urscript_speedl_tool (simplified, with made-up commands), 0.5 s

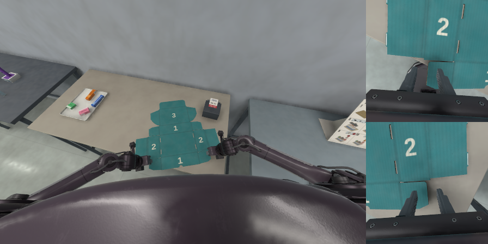R 178 749 236, -20 96 18, 97 17 15, 40. L -217 749 179, 13 96 23, 98 -17 15, 40. Base. Camera 790, 0 85 52, 100 0 0

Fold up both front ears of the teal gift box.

right: speedl(in_tool([-0.020, -0.036, 0.034, 0.27, -0.01, 0.04]), a=5)
right: rq_move(163)
left: speedl(in_tool([-0.025, 0.039, 0.036, -0.27, 0.00, -0.06]), a=5)
left: rq_move(162)
set_base([0.000, 0.000, 0.000])
